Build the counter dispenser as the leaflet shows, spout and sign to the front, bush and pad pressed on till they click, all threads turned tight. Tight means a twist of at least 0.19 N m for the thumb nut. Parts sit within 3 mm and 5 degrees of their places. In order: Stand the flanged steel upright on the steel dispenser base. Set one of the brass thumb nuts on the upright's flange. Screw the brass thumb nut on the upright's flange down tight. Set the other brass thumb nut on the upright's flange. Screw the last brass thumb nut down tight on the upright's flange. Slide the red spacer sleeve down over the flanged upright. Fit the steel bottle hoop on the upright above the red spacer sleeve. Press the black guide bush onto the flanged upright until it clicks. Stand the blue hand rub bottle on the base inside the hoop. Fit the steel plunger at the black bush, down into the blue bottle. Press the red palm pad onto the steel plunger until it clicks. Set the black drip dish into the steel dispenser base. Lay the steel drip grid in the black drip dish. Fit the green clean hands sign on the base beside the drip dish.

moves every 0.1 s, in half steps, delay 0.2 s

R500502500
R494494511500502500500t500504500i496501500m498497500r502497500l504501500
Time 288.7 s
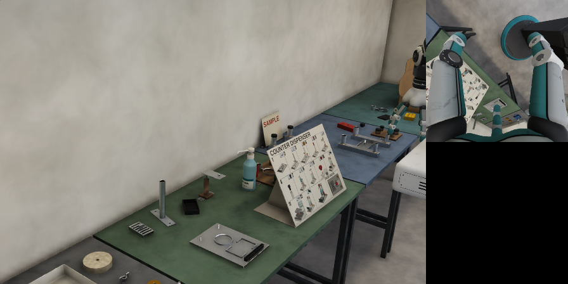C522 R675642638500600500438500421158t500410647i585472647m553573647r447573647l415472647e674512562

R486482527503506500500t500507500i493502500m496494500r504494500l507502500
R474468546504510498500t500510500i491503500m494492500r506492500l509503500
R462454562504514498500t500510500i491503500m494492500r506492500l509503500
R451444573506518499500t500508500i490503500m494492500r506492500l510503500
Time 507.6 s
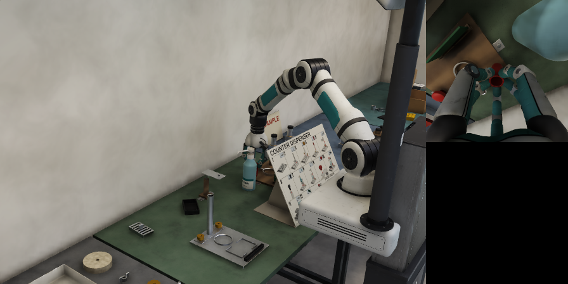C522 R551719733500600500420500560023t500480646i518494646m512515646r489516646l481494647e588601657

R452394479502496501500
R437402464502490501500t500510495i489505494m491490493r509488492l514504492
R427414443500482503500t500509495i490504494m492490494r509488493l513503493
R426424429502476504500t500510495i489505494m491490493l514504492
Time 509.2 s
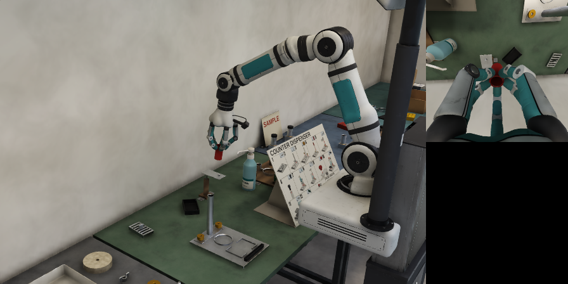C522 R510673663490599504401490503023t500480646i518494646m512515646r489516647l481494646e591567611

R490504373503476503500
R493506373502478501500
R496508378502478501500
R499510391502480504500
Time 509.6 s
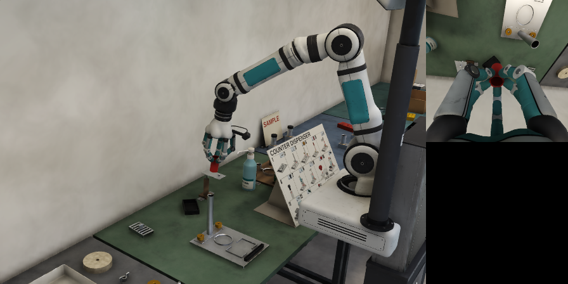C522 R506674635488599506402489485023t500480646i518494646m512515646r489516647l481494646e597564600

R503510414500484503500
R502510440500490500500
R501518470
R500524490t500509496i490504495m491491494r509488492l513502493
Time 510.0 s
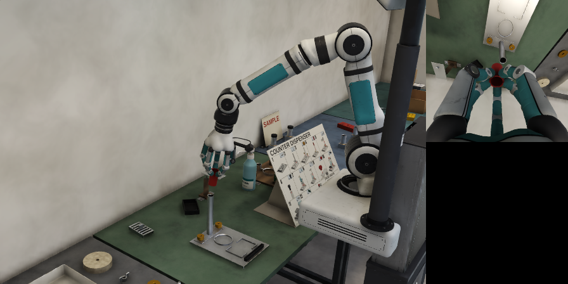C522 R506676614486599506405488472023t500480646i518494646m512515646r489516647l481494646e601562594

R501518498
hold
Rl513503493
hold
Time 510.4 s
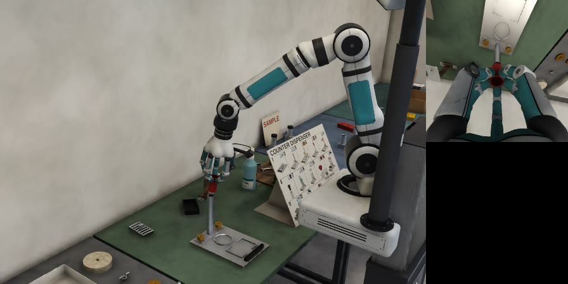C522 R506679611486599506405488472023t500480646i518494646m512515646r489516647l481494646e599562593

hold
hold
hold
R502502504
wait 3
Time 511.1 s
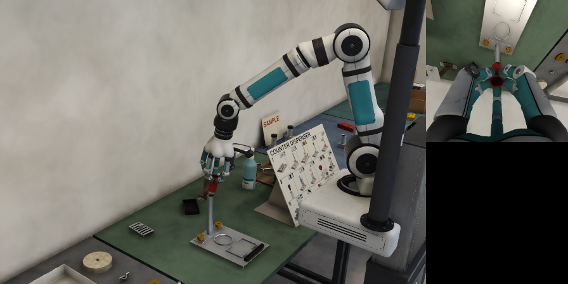C522 R506679611486599506405488472023t500480647i518494646m512515646r489516647l481494646e599562594

R502502501
R500508500
R500512500
R501512498
R501512498
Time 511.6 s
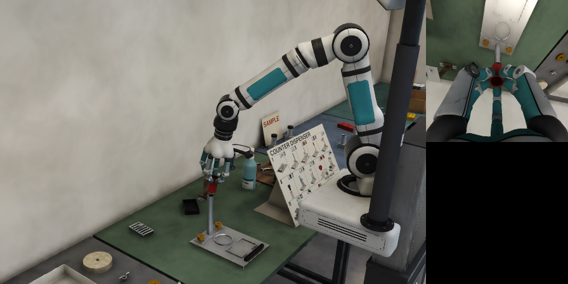C522 R506680611486599506405488472023t500480647i518494646m512515646r489516647l481494646e599562594

R500512500501498498500
R500510500
R500508500
R502506501
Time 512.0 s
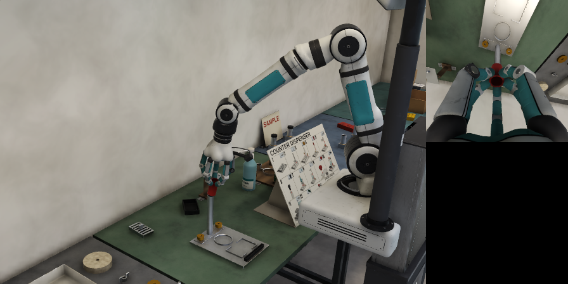C522 R505683611487599506405489471023t500480647i518494646m512515646r489516647l481494646e597563594

R502506501
hold
R499502502
R499502502
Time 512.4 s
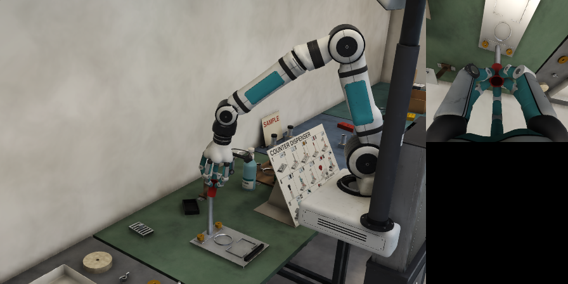C522 R505684611487599506405489471023t500480647i518494646m512515646r489516647l481494646e596563594

R497502503
R495504503498502493500t501510495i490504495m492491494r510488492l512504494
R492504504496502486500
R492506504493500484500
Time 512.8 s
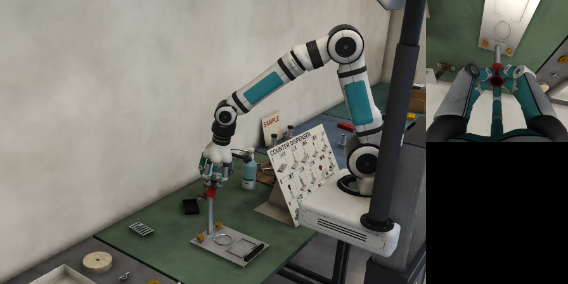C522 R505684611487599506405490471023t500480647i518494646m512515646r489516647l481494646e595564594

R495506503494498485500
R497506503496500489500
R499504502498500493500
hold
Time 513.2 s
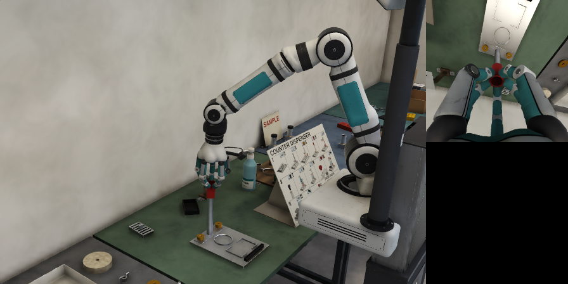C522 R503685612499600502404499471023t500480646i518494646m512515646r489516647l481494646e588566596

R502502501
R502502501500500500500
hold
R502502501
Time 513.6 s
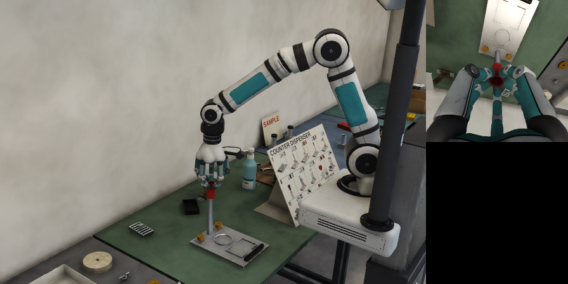C522 R503686612501600501404501471023t500480646i518494646m512515646r489516647l481494646e586567596

R503522500
R503548500
R502570501
R502582501t501510495m491491494l513502494
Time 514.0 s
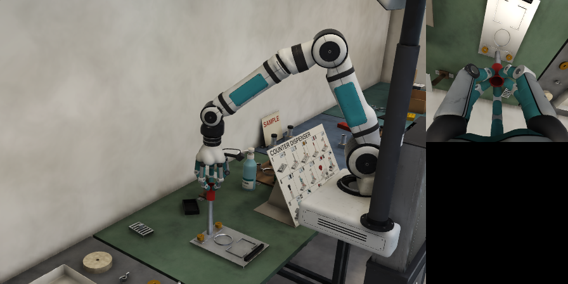C522 R503689612501600501404501471023t500480646i518494646m512515646r489516647l481494646e585567596

R502588501t501511494r510487491l513502493
R502588501t501512494i488505494m490489493r511485490l515503492
R502576501t501513493i486506492m488488491r512484489l517504491
R502558501t501514493i485506492m488487491r513483488
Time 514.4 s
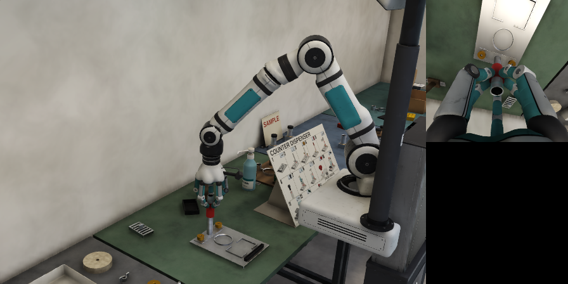C522 R503706612501600501404501471023t500480646i519494646m512515646r489516647l481494646e576572598

R503542500t501514493
R503532500t501514493
R502518501
R502506501
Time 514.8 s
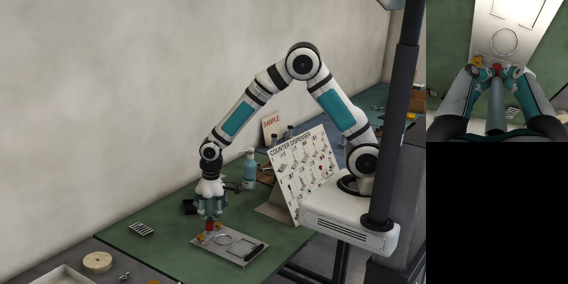C522 R503718612501600501404501471023t500480646i518494646m512515646r489516646l481494646e568578600

hold
Rt501514493
Rt501512494i487505493m489489492r511485490l515503492
Rt500505497i495502497m495495497r505494496l506502497
Rt500499500i501500500m501500500r500501500l499500500
hold
Rm500501500r500500499
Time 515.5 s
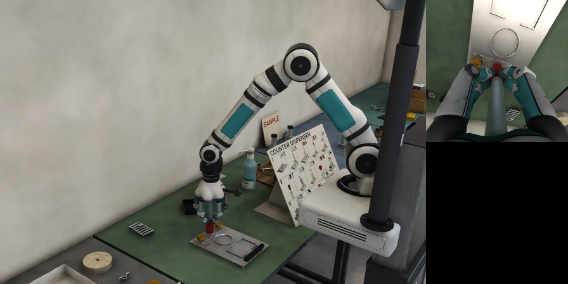C522 R503720612501600501404501471024t500480646i519494647m512516647r489516647l481494646e567579600

Rt500499500i501500500r500500499l500499500
Rt500498500i502499500m501502500r499501500l498499500
Rt500494500i506498500m503505500r496505500l495498500
hold
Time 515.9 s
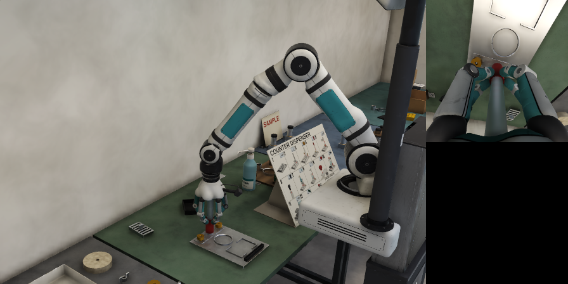C522 R503720612501600501404501471028t500478647i521494647m513517647r488518647l479494647e567579600

Rt500497500r497503500
Ri501499500
hold
hold
R502476501
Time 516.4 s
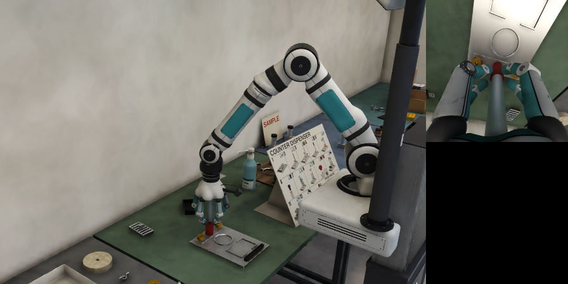C522 R503720612501600501404501471038t500473647i526492647m516522647r484522647l475492647e567579600

R502446501
R503418500
R503404500
R503410500
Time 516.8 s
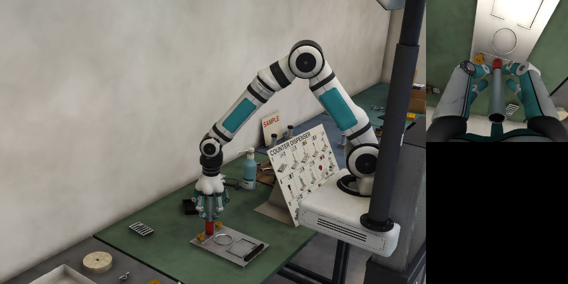C522 R503712612501600501404501471038t500473647i526491647m516522647r484522647l474492647e570576599

R503430503
R504454508505502504500
R505470517510504510500
R512474539518512522500
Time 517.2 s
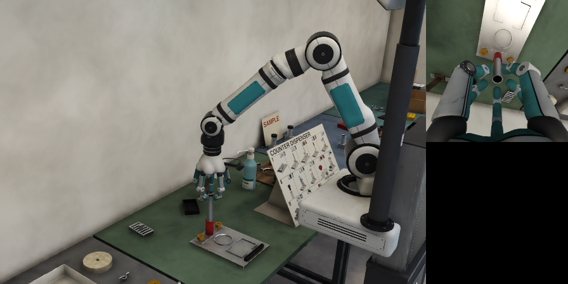C522 R503694612500600501404501472038t500473647i526491647m516522647r484522647l474492647e581569597

R519472565524522530500
R527472584529526534500
R529474594533528532500
R531476598531528528500
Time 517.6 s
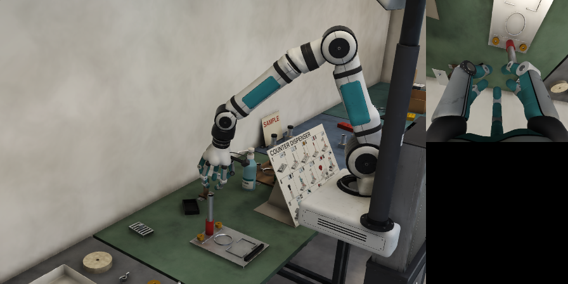C522 R505688623484597517402487482038t500473647i526491647m516522647r484522647l474492647e592565596

R531480598528526526500
R533484602528528523500
R535484612528530520500
R538486621527532517500
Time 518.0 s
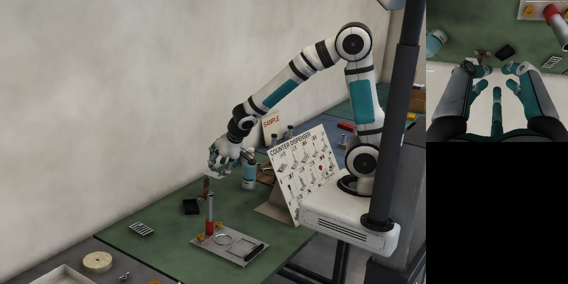C522 R511683645471586541405470496038t500473647i526491647m516522647r484522647l474492647e602562596

R543490625524534515500
R544494626520534514500
R546496628515534510500
R547500629509534508500
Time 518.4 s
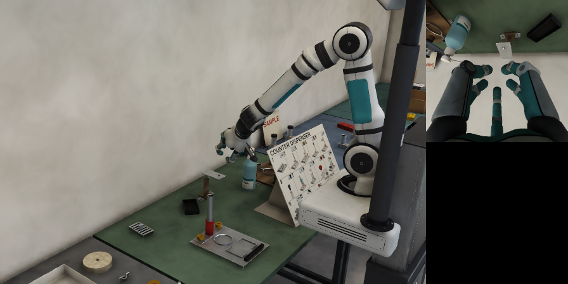C522 R520680670473574562410458512038t500473647i526491647m516522647r484522647l474492647e602562599

R548504627504534508500
R550510626496534507500
R553516625489534507500
R554522621482534506500
